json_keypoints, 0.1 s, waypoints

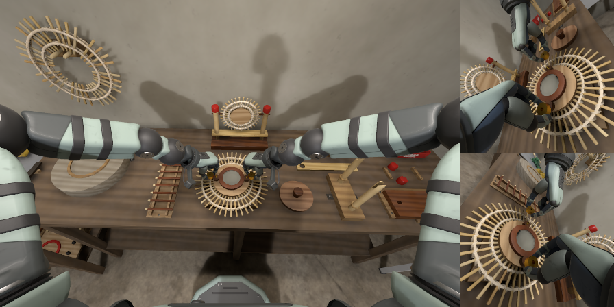R 480 -75 109, -1 -1 -100, 59 80 -1, 10, tips 13 24 104, 13 55 105, 5 38 53, -8 35 48. L 484 69 106, -1 0 -100, -59 81 1, 12, tips 12 -21 105, 13 -53 105, 5 -37 55, -9 -35 50. Base. Head 0 50. Camera 135 0 647, 63 0 -77, 0 -100 0
{"right": {"points": [481.3, -74.0, 228.8, 471.1, -86.8, 109.0, 488.7, -62.9, 108.6], "thumb": [12.5, 23.9, 104.2], "index": [12.6, 54.8, 104.9], "middle": [5.4, 37.6, 52.5], "ring": [-8.3, 34.6, 47.5]}, "left": {"points": [485.6, 68.4, 226.2, 475.1, 81.5, 106.3, 493.8, 55.7, 106.1], "thumb": [12.3, -20.6, 104.7], "index": [13.3, -53.1, 105.5], "middle": [5.2, -37.1, 55.4], "ring": [-8.8, -34.6, 49.8]}, "base": [0.0, 0.0, 0.000], "head": [-0.001, 0.879]}

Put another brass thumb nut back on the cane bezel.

{"right": {"points": [493.3, -63.3, 227.4, 487.3, -71.7, 107.4, 498.9, -55.4, 107.4], "thumb": [13.6, 36.3, 100.6], "index": [13.9, 43.5, 101.3], "middle": [5.4, 37.1, 53.1], "ring": [-8.3, 35.1, 47.0]}, "left": {"points": [496.8, 56.1, 225.1, 490.0, 64.4, 105.2, 501.6, 48.1, 105.1], "thumb": [13.5, -28.5, 102.6], "index": [13.3, -47.1, 103.5], "middle": [5.1, -37.0, 56.1], "ring": [-8.8, -34.1, 50.1]}, "base": [0.1, 0.8, 0.000], "head": [0.002, 0.879]}
